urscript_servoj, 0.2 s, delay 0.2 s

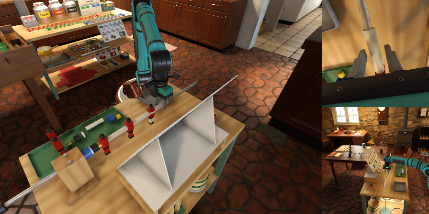R joints -13 13 87 0 79 57, 770 159 129, 0 0 -100, 70 71 0, 37. Base. Camera 1393 177 672, -75 -2 -66, -2 100 0
servoj([-0.2197, 0.2239, 1.5267, 0.0010, 1.3874, 0.9942])
rq_move(169)
set_base([0.000, 0.000, 0.0000])

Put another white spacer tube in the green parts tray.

servoj([-0.2343, 0.2117, 1.5419, 0.0006, 1.3854, 1.0089])
rq_move(226)
set_base([0.000, 0.000, 0.0002])
